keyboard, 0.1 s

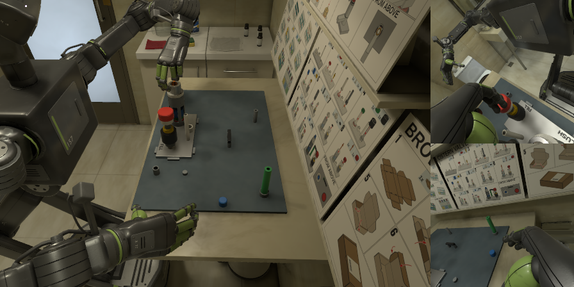R -108 493 344, 1 57 82, 100 1 -2, 96, tips 15 -12 123, 21 106 124, 4 106 125, -13 107 122, -28 104 102. L -141 448 790, 1 100 0, 41 0 91, 52, tips 15 -13 124, 24 -81 125, 6 -80 126, -10 -40 66, -21 -39 60. Base. Camera 674, 0 67 74, 100 0 0

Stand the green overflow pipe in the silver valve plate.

R> s1 L> s1
